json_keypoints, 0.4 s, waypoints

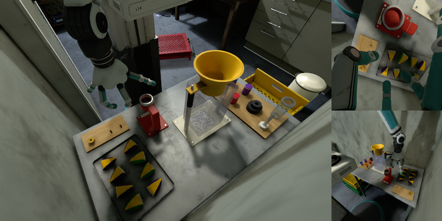R 427 -279 258, 2 4 -100, 87 -49 0, 58, tips 0 -37 146, 113 -36 129, 22 30 147, -22 30 146, -113 -36 129. Camera 817 -334 673, -50 30 -81, 54 84 -3
{"arm": {"points": [424.2, -283.7, 378.2, 393.1, -259.8, 258.3, 461.1, -297.8, 258.4], "thumb": [0.0, -36.9, 146.3], "index": [113.1, -36.4, 128.9], "middle": [21.5, 30.0, 146.8], "ring": [-21.8, 30.0, 146.4], "little": [-112.6, -36.5, 129.5]}}

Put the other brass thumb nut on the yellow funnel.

{"arm": {"points": [387.1, -400.4, 299.0, 358.7, -372.7, 179.3, 417.8, -423.1, 178.8], "thumb": [0.0, -37.0, 146.3], "index": [112.5, -36.1, 129.2], "middle": [21.7, 30.3, 146.9], "ring": [-21.3, 29.7, 146.3], "little": [-112.5, -36.5, 129.6]}}
